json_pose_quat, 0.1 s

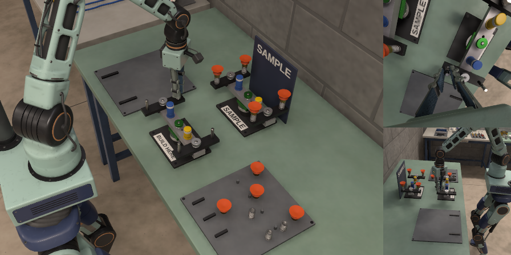R 466 188 978, 0 0 -100, -73 -69 0, 18. Base. Camera 32 -833 1935, 30 63 -72, 90 -43 0
{"arm": {"position": [0.466, 0.188, 0.978], "rotation": [0.000, 0.919, -0.395, 0.000], "gripper": 0.018}, "base": [0.000, 0.000, 0.000]}

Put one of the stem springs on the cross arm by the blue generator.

{"arm": {"gripper": 0.029}}
